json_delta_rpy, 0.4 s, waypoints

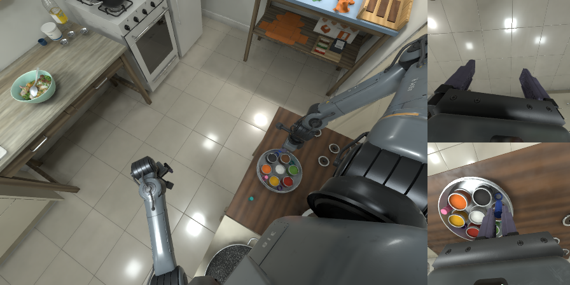R 141 -496 124, 0 0 -100, 20 -98 0, 17. L 462 33 149, 0 0 -100, 0 100 0, 94. Base. Camera 199 -40 940, 25 -26 -93, -72 -69 0

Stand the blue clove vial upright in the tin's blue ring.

{"right": {"position": {"x": -1.1, "y": 1.1, "z": -40.4}, "rotation": {"roll": -0.1, "pitch": -0.2, "yaw": -0.8}, "grip": 0.12}, "left": {"position": {"x": -0.2, "y": 0.3, "z": -0.1}}, "base": {"forward": 0.0, "left": -0.1, "turn_left": 0.0}}
